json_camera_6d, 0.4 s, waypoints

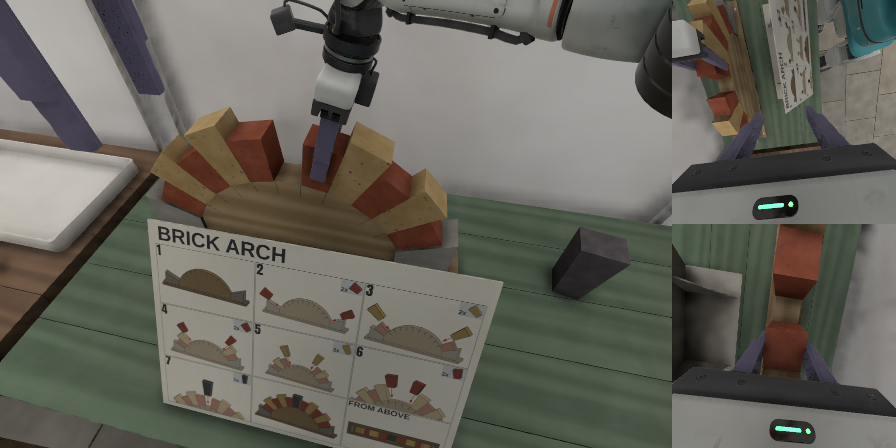R -20 -105 542, -20 61 77, 22 -74 64, 57. L -188 -102 280, 4 66 75, -21 74 -64, 80. Base. Head 0 49. Camera 1369, 0 -66 -76
{"right": {"position": [-0.020, -0.105, 0.542], "rotation": [-0.955, -0.296, -0.019, 0.216, -0.738, 0.640], "gripper": 0.057}, "left": {"position": [-0.188, -0.102, 0.280], "rotation": [0.976, 0.137, -0.169, -0.215, 0.737, -0.641], "gripper": 0.080}, "base": [0.000, 0.000, 0.000], "head": [0.001, 0.855]}

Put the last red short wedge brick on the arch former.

{"right": {"position": [-0.020, -0.105, 0.542], "rotation": [-0.955, -0.295, -0.022, 0.213, -0.739, 0.639], "gripper": 0.080}, "left": {"position": [-0.187, -0.102, 0.280], "rotation": [0.976, 0.138, -0.169, -0.215, 0.737, -0.640], "gripper": 0.080}, "base": [0.000, 0.000, -0.001], "head": [0.002, 0.855]}
